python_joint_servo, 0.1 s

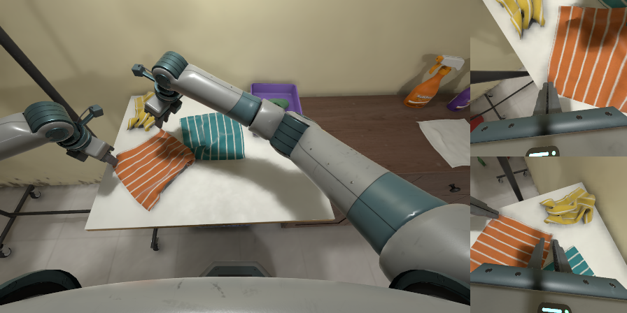R joints 61 -9 -64 75 48 -82 8, 631 260 911, 21 39 -90, 89 -46 0, 22. L joints 48 72 -64 125 60 -78 29, 500 413 860, 24 3 -97, -37 -92 -12, 2. Torso joints 732. Base. Head 0 56. Camera 126 4 1445, 56 0 -83, 0 -100 0
right.servo_j([1.066, -0.155, -1.116, 1.316, 0.844, -1.433, 0.143])
right.gripper.move(0.022)
left.servo_j([0.841, 1.263, -1.118, 2.175, 1.047, -1.360, 0.513])
left.gripper.move(0.002)
torso.move(0.732)
base.move(0.000, 0.000, 0.000)
head.move(0.000, 0.977)

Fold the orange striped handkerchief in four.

right.servo_j([1.031, -0.029, -1.099, 1.527, 0.912, -1.444, 0.108])
left.servo_j([0.841, 1.263, -1.118, 2.175, 1.045, -1.360, 0.513])
left.gripper.move(0.000)
head.move(0.003, 0.975)
